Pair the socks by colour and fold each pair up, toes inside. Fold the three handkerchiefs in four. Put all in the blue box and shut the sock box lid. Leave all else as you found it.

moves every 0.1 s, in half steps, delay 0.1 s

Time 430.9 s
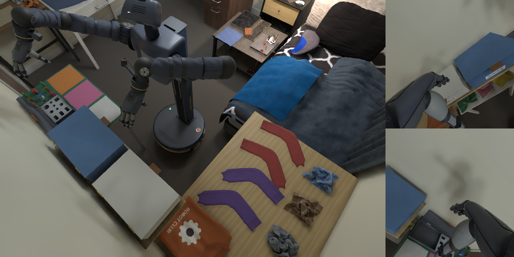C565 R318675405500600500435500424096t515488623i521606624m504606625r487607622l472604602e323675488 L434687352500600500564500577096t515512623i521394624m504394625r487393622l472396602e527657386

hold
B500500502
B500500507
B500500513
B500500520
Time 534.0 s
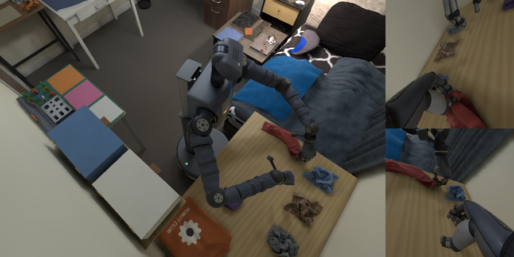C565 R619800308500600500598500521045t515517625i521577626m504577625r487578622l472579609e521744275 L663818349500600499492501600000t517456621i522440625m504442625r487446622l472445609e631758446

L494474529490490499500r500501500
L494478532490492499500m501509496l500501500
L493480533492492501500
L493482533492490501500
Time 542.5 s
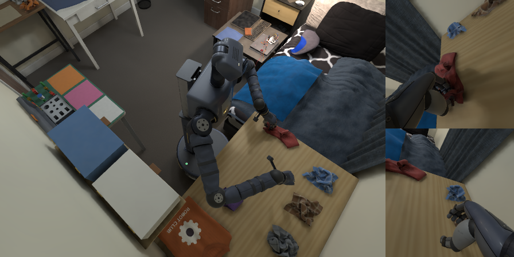C565 R619800309500600500598500521045t515517625i521577626m504577625r487578622l472579609e521744275 L624830406506600496412507547003t516456620i521438624m504437624r488437622l472435609e590780501

Lt499513505i500495502m500500502
Lt499505502i499500500m500498501r500502500l500502500
Lt501490496i499508498m500503500r500502500l500502500
Lt502478490i499513496m500506498r500502500l500502500
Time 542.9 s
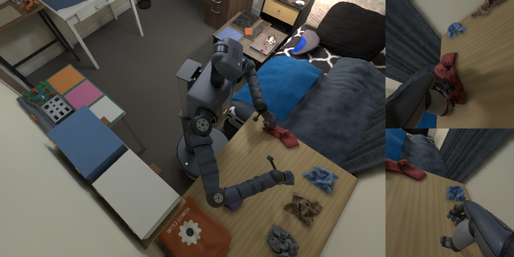C565 R619800309500600500598500521045t515517625i521577626m504577625r487578622l472579609e521744275 L624829406506600496412507547005t516458622i520439624m504438624r488440622l472438609e590780501

Lt499505502i501499501m500500501r500503500l500504500
Lt499511503i501496501m500502501r500505500l501506500
Lt499510503r500505500l501506500
Lm500503501r500505500l500506500
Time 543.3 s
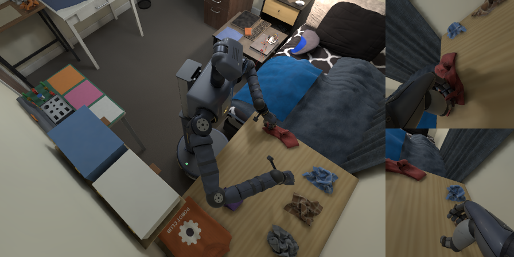C565 R619800309500600500598500521045t515517625i521577626m504577625r487578622l472579609e521744275 L624829406507600496412508547008t515462623i521438625m504441625r488444622l472443609e590780501

Lm500504501r500505500l500506500
Lm500504500r500505500l500506500
Lm500505500r500505500
Li500498501m500505500r500504500
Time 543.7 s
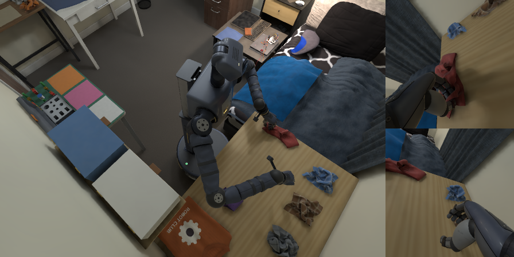C565 R619800309500600500598500521045t515517625i521577626m504577625r487578622l472579609e521744275 L624829406507600496412508547009t515464624i521436625m504445625r488451622l472451610e590780501

Lm500505500
Lt500499500i500499500m500501499r500497500l500498500
Lt502486496i500507498m500504498r500494500l500493500
Lt503474490i499513496m500507496
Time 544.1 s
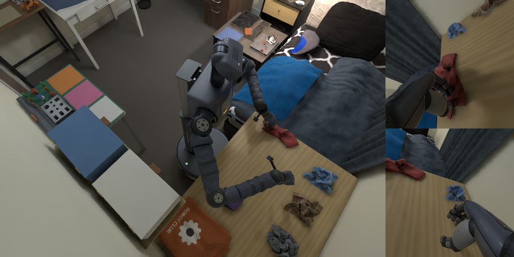C565 R619800309500600500598500521045t515517625i521577626m504577625r487578622l472579609e521744275 L624829406507600496412508547008t515464624i521436625m504447625r488451622l472450609e590780501

Lt504470485i499516494m501509495
Lm501510495l500499500
Lt503475487
Lr500501500l500501500
Li499513495
Lm501511495
hold
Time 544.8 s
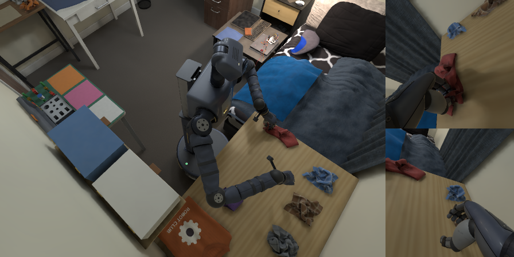C565 R619800309500600500598500521045t515517625i521577626m504577625r487578622l472579609e521744275 L624829406507600496412508547000t516456622i520440624m504447625r488448622l472446609e590780501

hold
Li500514495
hold
L503494500502500504500
L506480500t503475487l500501500
L510470495502502504500r500501500
L512466492503502505500m501511495
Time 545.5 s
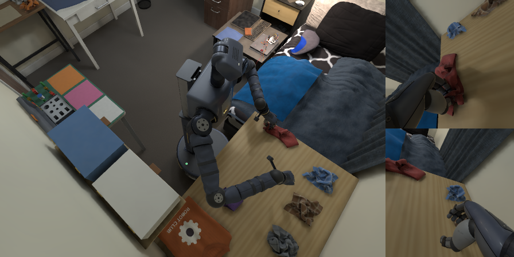C565 R619800309500600500598500521045t515517625i521577626m504577625r487578622l472579609e521744275 L624827406504600497412505547000t516456622i521441624m504447625r488448622l472446609e592780500

L515464492505502507500
L516464490505502507500
L520466489503502505500t503475487i500515495
L523468485503504505500
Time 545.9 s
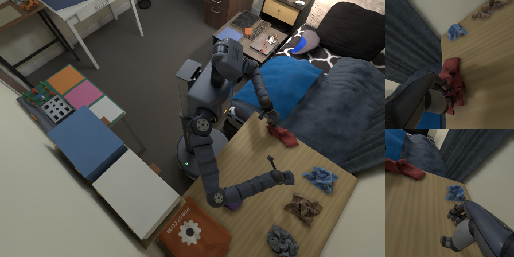C565 R619800309500600500598500521045t515517625i521577626m504577625r487578622l472579609e521744275 L627820405500600500413500549000t516456622i521441624m503448625r488449622l472447609e597779497

L526470485503504508500m502511495r500501500l500501500
L529472485503504508500t502474486i498515494
L527476484503504505500
L527478484503502505500
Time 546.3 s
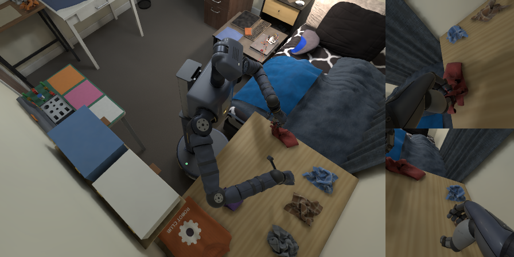C565 R619800309500600500598500521045t515517625i521577626m504577625r487578622l472579609e521744275 L633813401495600503414494551000t517456622i521441625m503449626r488450622l472448609e604778491

L528480482503502505500
L527484484502502504500
L516492490502502501500
L507496498
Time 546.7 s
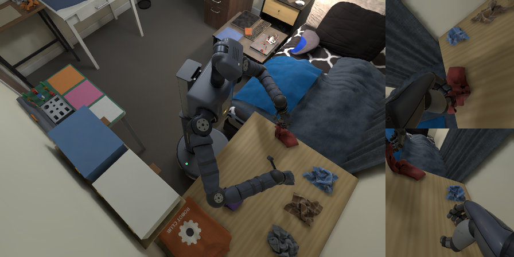C565 R619800308500600500598500521045t515517625i521577626m504577625r487578622l472579609e521744275 L639809397491599505416490553000t517456622i521441625m503449626r488450622l472448609e608778486

L500498500500500500500
hold
hold
hold
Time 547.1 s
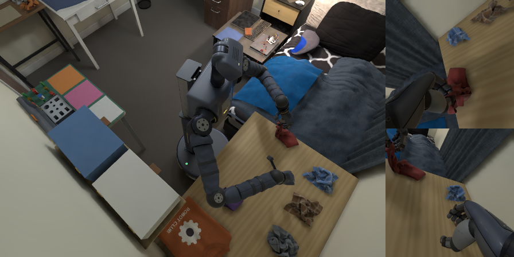C565 R619800309500600500598500521045t515517625i521577626m504577625r487578622l472579609e521744275 L639809397491599505416490553000t517456622i521441625m503449626r488450622l472448609e609778485

hold
L500500500
L503500500
L511496494503502503500
L519492487503504505500
L526492482503504505500
L528494479503504505500
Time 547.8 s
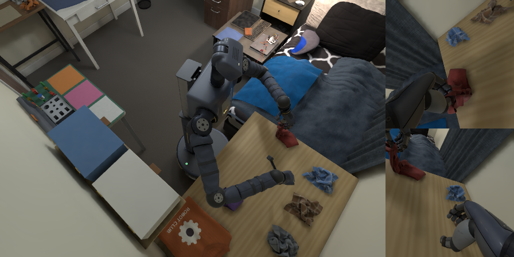C565 R619800309500600500598500521045t515517625i521577626m504577625r487578622l472579609e521744275 L641808396489599507417487554000t517456622i521441625m503449626r488450622l472448609e610777483

L530496478503506505500
L531496479505506507500
L532498478505506507500
L533502473505506507500
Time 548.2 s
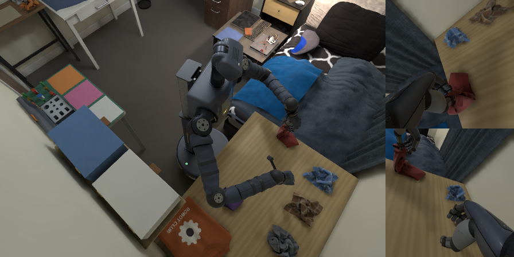C565 R619800309500600500598500521045t515517625i521577626m504577625r487578622l472579609e521744275 L648807392485598510420482557000t517456622i521441625m503449625r488450622l472448609e615776476

L533510471506506508500
L532516472506506508500
L531520474506506508500
L528522474506508508500
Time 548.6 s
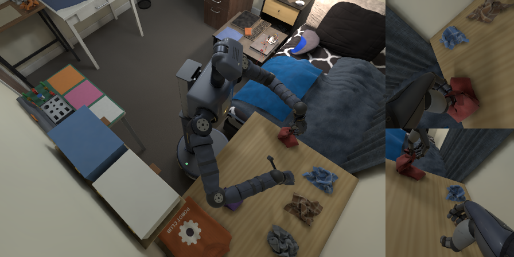C565 R619800309500600500598500521045t515517625i521577626m504577625r487578622l472579609e521744275 L656809385479596517424473560000t517456622i521441625m503449625r488450622l472448609e620775464

L524524476505508507500
L521526479505506504500
L517526480505504504500
L514524483505504504500
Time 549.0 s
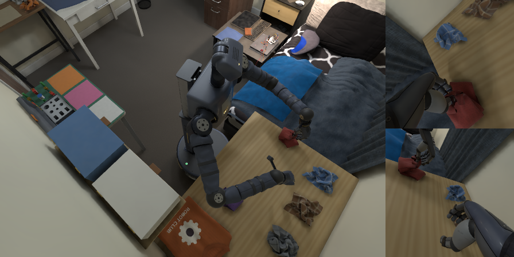C565 R619800309500600500598500521045t515517625i521577626m504577625r487578622l472579609e521744275 L660814381475594521429467562000t517456622i521441625m503449625r488450622l472448609e621774457

L512522486505504504500
L508518491503504503500
L504510495
hold
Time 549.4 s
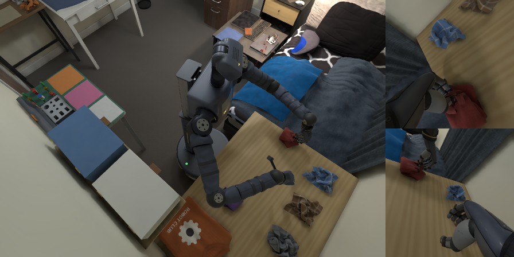C565 R619800308500600500598500521045t515517625i521577626m504577625r487578622l472579609e521744275 L663819378473593526432462563000t517456622i521441625m503449625r488450622l472448609e622773451

hold
L501500498
L504500495t501480490i499512496m501506497r500497500l500498500
L505500494t499499498i500500499m501493499r500493500l499491501
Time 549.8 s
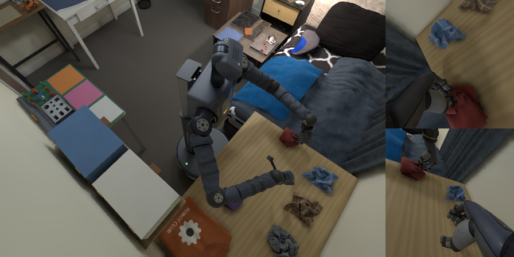C565 R619800309500600500598500521045t515517625i521577626m504577625r487578622l472579609e521744275 L663819377473593525432463563000t517456622i521441625m503449625r488450622l472448609e622773451

L507500495t498518502i500490501m501482501r500480501l500484500
L507500495t498523502i500488501m500479501r500484500l501482500
L505500494t498521502i500489501m500486500r500491499l501488499
L504502495t500509501i500495500r500495499l501493499
